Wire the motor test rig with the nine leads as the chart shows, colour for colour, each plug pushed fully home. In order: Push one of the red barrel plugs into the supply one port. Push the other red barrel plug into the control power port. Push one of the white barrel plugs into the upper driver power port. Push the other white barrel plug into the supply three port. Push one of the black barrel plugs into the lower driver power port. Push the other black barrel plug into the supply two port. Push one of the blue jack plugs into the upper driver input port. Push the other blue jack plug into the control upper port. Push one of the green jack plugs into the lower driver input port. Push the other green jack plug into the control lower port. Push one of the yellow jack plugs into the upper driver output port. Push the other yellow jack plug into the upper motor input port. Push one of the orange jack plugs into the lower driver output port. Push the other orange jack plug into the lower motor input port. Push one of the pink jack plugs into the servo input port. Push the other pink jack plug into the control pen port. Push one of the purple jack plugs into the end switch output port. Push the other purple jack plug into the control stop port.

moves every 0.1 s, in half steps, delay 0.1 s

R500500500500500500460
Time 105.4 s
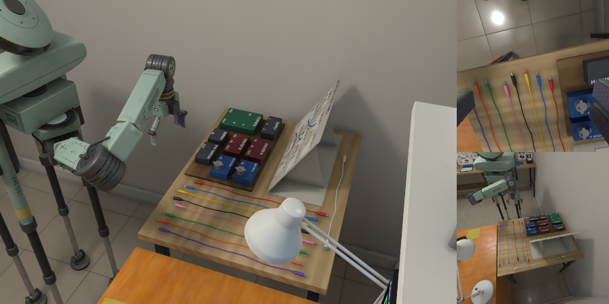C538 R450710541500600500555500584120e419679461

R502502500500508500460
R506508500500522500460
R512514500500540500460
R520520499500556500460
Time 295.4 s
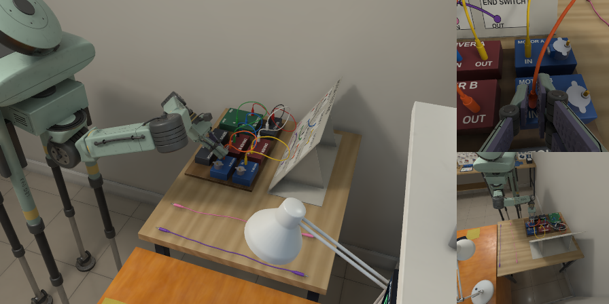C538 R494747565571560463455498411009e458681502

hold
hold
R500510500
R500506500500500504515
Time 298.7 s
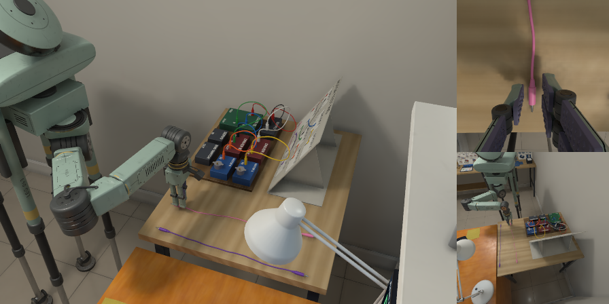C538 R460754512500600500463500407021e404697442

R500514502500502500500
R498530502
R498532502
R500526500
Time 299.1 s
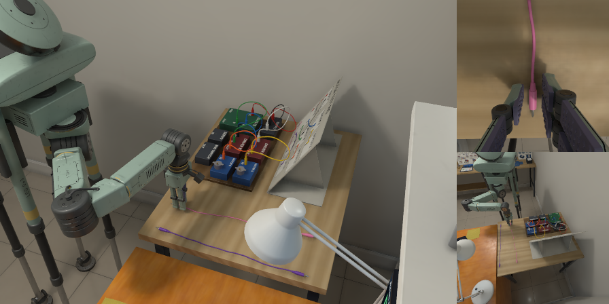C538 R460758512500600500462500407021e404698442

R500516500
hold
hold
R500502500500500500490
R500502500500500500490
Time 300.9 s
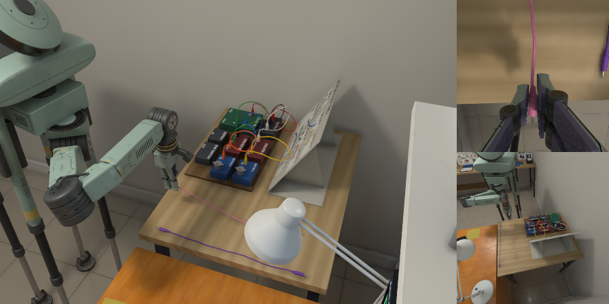C538 R452739518506600497461500408008e402688443

R463416589491502484500e550412554
R486430599491502482500e587432571
R510448602489500478500e613452590
R534466609489500474500e626464611
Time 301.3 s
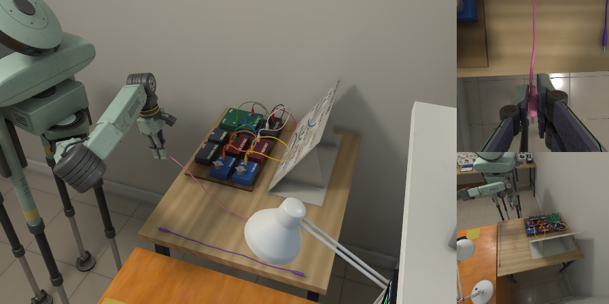C538 R445721536518598490460498408008e413670455

R550478610489502474500e621474626
R560486610489502474500e607486632
R568494610489502472500e589494635
R572500605491500472500e567498630
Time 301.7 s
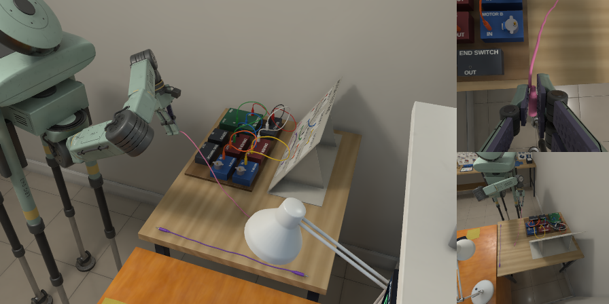C538 R455716560535591480459496409008e439664482

R574504609491500472500e559506632
R570506607489500472500e541500631
R568508606489500472500e523496627
R570516601489500470500
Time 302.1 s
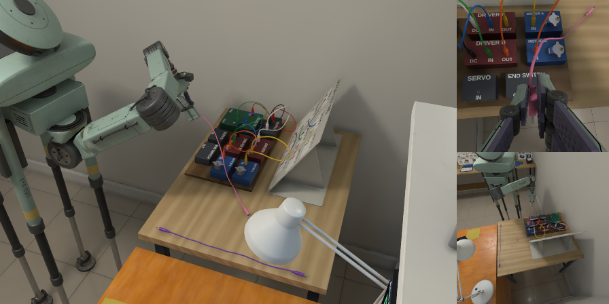C538 R470716583551581472457496410008e452664511

R569532591489500470500
R558558560491498474500
R545578526493498478500
R534580503495498486500
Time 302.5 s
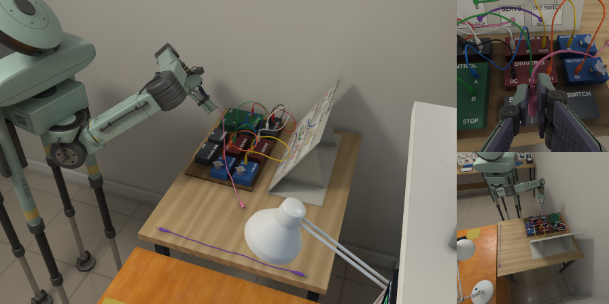C538 R484723602566566464455497411008e454666535

R524570495
R520560491
R520552491
R512530496
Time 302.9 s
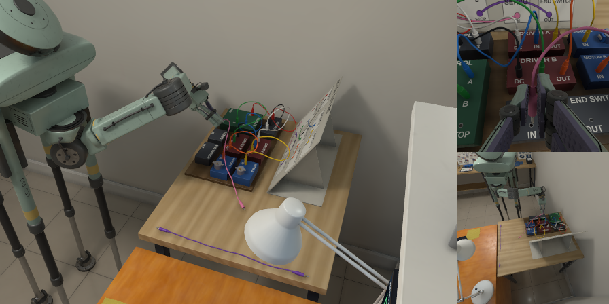C538 R490739602570561463455498411008e458674539

R504512498
R500500500
hold
hold
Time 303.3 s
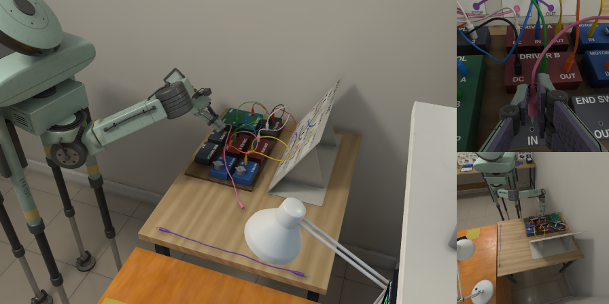C538 R492743601570562464455498411008e459676538

hold
hold
hold
R496502502
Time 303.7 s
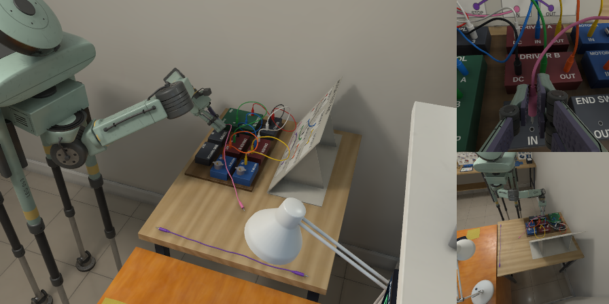C538 R492743601570562464455498411008e459676538

R492506504
R492508502
R496508502
R498506500
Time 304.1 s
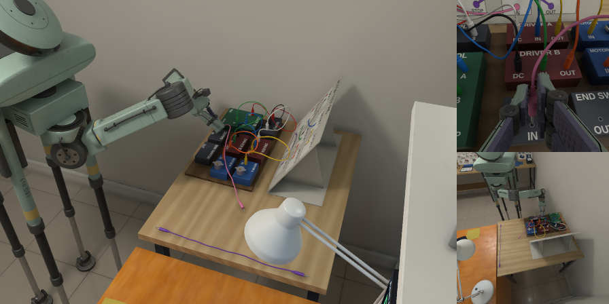C538 R491743602570562464455498411008e459676539

R500504500
R498500502
R494498504
R490496504
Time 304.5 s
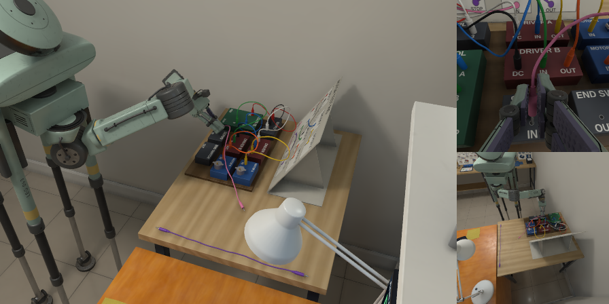C538 R490744602570562464455498411008e459677539

R490494504
R494496504
hold
hold
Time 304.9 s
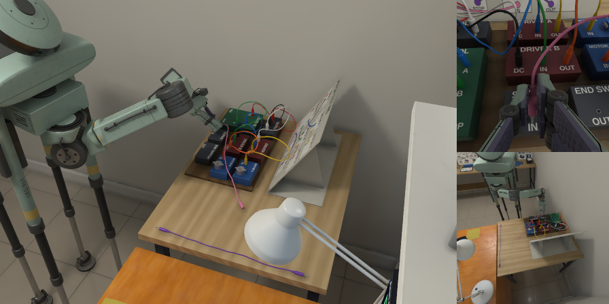C538 R489743603570562464455498410008e459677540

hold
R504492498
R508484498
R514488493500498500500
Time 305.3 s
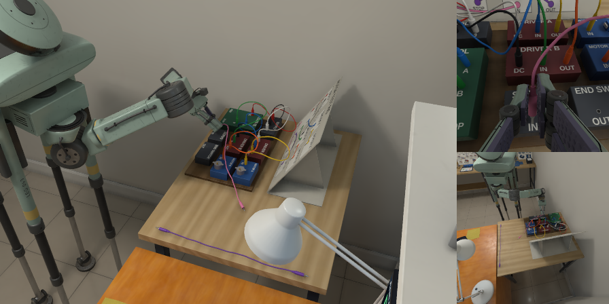C538 R489743603570562464455498411008e458676540

R518498491
R512504494
hold
hold
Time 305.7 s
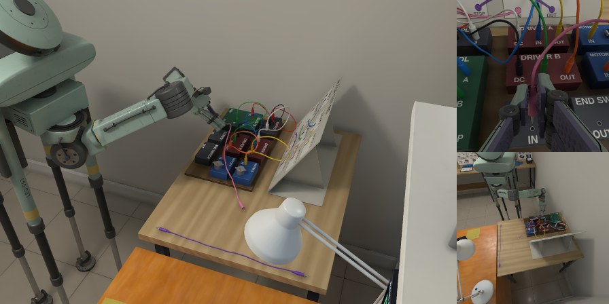C538 R492742601570562464456498410008e458675538

hold
hold
R498504502
R496510502
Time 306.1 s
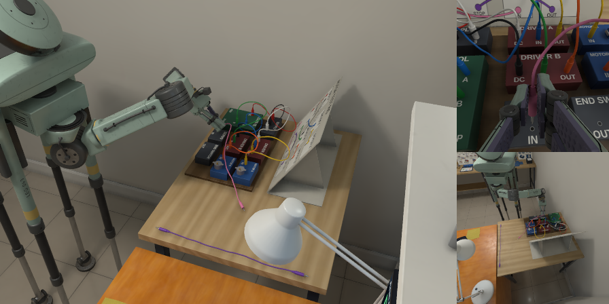C538 R492742601570562464456498410008e458675538

R496514500
R498512500
R500510502
R498506502
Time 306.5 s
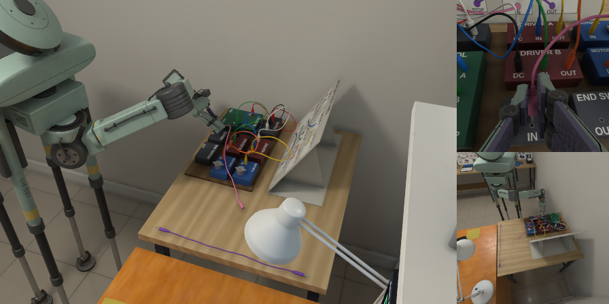C538 R491744602570561464456498410008e459677539

R494504504
R490500504
R490496504
R488496504
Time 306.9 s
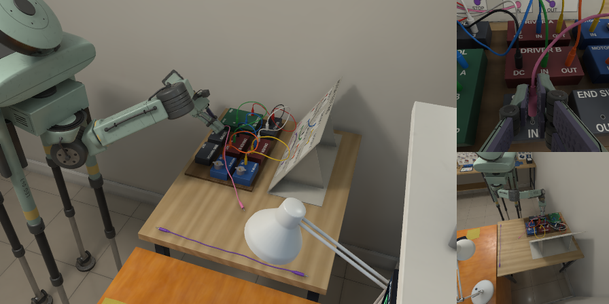C538 R490745602570561464456498410008e459677540

hold
R498498502
hold
hold
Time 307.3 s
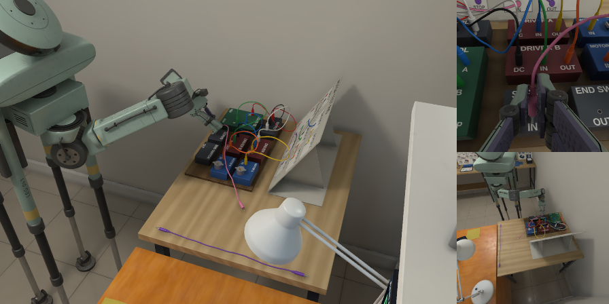C538 R489744603570562464456498410008e459677540

hold
R504490498
R508482496
R514486491500498500500
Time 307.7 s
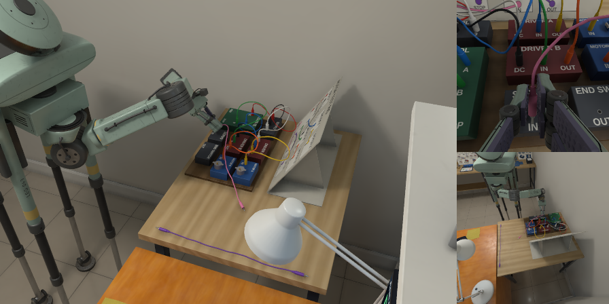C538 R489743603570562464456498410008e459676540

R516496489
R512500494
hold
hold
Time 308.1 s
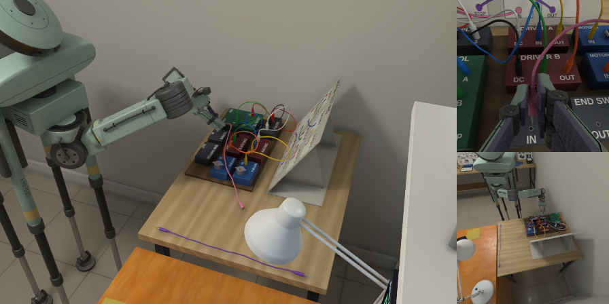C538 R492741601570562465457498410008e458675537

hold
R496510502
R494518504
R496518504
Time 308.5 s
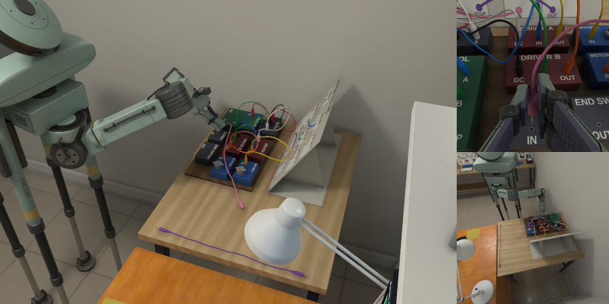C538 R492742601571562465457498410008e459676538

R498514504
R498510502
hold
R496504502
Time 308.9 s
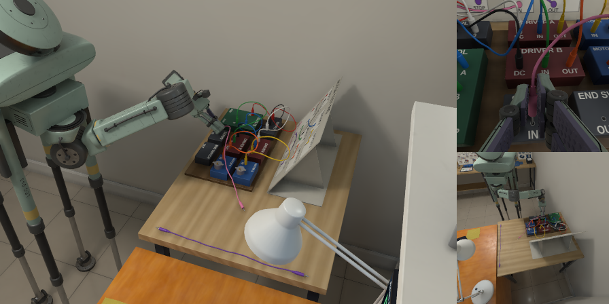C538 R491745602571561465457498410008e459677539

R492500502
R490498504
R488498504
R490500504
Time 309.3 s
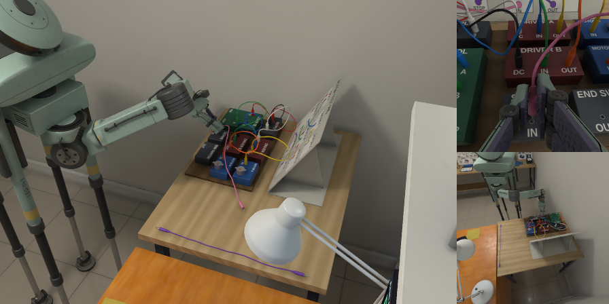C538 R490745602571561465457498410009e459677539

hold
hold
hold
R488502506
